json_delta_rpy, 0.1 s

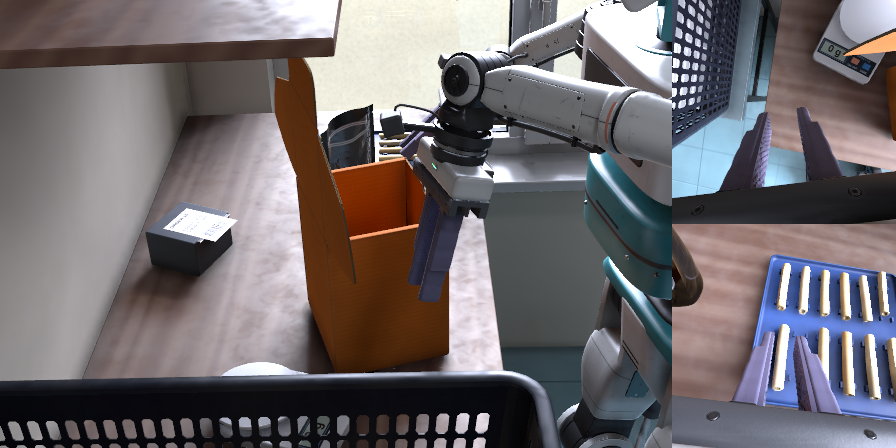R 301 -611 65, 69 -14 -71, -20 -98 0, 23. L 466 212 332, 27 11 -96, 8 -99 -9, 30. Base. Camera 693 1160 1045, -11 -84 -54, -98 17 -6

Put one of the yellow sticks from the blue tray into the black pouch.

{}
